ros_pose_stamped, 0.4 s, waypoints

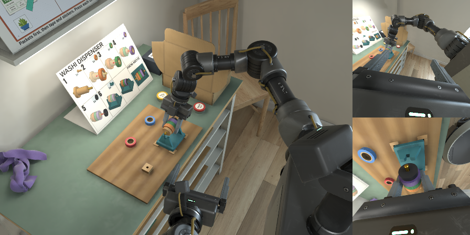R 535 -459 90, 16 30 -94, -98 19 -10, 44. L 319 -71 402, 3 -97 -24, -100 -3 -1, 110. Camera 233 383 1086, 22 -65 -72, -94 -33 1
right_pose: {position: {x: 0.5353, y: -0.4588, z: 0.0898}, orientation: {x: -0.631, y: 0.756, z: 0.067, w: 0.159}}
right_gripper: {position: 0.0437}
left_pose: {position: {x: 0.3188, y: -0.0708, z: 0.4020}, orientation: {x: 0.564, y: -0.552, z: 0.445, w: 0.425}}
left_gripper: {position: 0.1100}

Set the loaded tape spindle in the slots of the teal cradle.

right_pose: {position: {x: 0.5346, y: -0.4569, z: 0.0818}, orientation: {x: -0.631, y: 0.756, z: 0.070, w: 0.160}}
right_gripper: {position: 0.0350}
left_pose: {position: {x: 0.3186, y: -0.0705, z: 0.4022}, orientation: {x: 0.564, y: -0.552, z: 0.445, w: 0.425}}
